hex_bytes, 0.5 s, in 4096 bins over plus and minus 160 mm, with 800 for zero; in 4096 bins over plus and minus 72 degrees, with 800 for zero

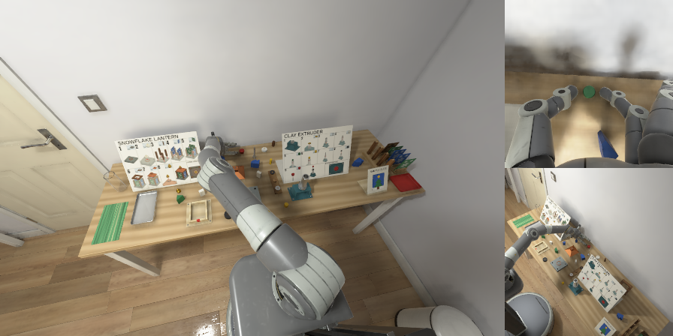R -237 891 882, -13 79 60, 98 0 20, 39, tips 0 -33 176, 30 123 158, 0 30 179, -30 125 157. Camera 1697, 0 77 64, 100 0 0

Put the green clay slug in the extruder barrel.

800800800800800800D698008628018008008008007927FB800800800
